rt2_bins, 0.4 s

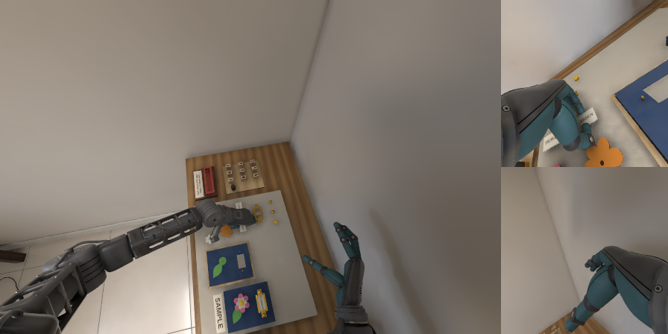R 372 -126 343, 62 68 -38, 77 -44 46, 96, tips 15 -12 123, 21 106 124, 4 106 125, -13 107 122. L 424 119 28, 0 0 -100, -50 87 0, 12, tips 17 -26 107, 18 -63 109, 6 -44 74, -10 -40 66. Base. Camera 223 21 901, 48 15 -87, 31 -95 0

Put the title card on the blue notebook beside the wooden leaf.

0 128 128 128 128 128 128 0 128 128 128 128 128 128 128 128 128 128 128 128 128 128 140 128 128 128 255 128 125 127 129 131 127 128 128 124 127 128 124 128 128 128
